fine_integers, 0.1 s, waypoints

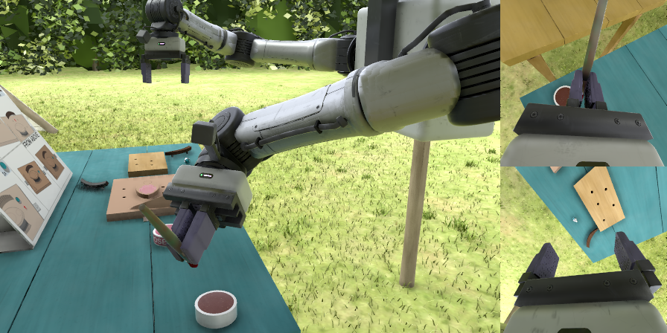R 554 -296 238, 6 13 -99, 92 -38 1, 94. L 574 400 99, 50 67 -55, 80 -59 0, 8. Base. Camera 601 846 330, -22 -93 -29, -97 24 -1
55382,-29628,23793,-25472,-17031,-1819,9400,57371,40010,9895,-21841,-11040,-11728,849,0,0,0

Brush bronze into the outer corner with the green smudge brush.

55451,-29670,23787,-25476,-17033,-1817,9400,57365,40289,9791,-21898,-10927,-11799,0,1,-29,-9
